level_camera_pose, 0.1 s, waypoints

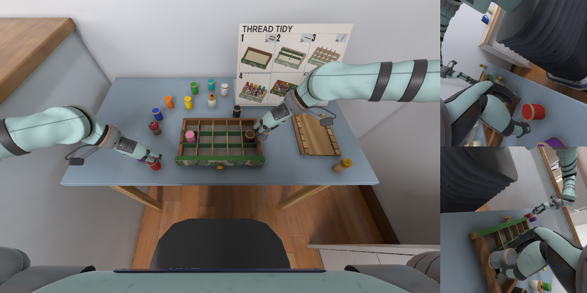R 147 411 309, 0 96 26, -95 8 -32, 28, tips 12 18 104, 18 59 106, 3 59 105. L -232 451 230, -2 97 26, -97 -8 23, 46, tips 12 -10 105, 18 -69 105, 3 -69 105. Base. Head 0 52. Camera 532, 0 86 52, 100 0 0
R537603327500596526405508468028t500500500i500500500m500500500 L442613308498597526403492523046t500500500i500500500m500500500 B500500500 E500500

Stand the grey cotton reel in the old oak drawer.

R519603324493596525415508448014t500509498i500493499m500497499 L442613308498597526403492523047 E501500
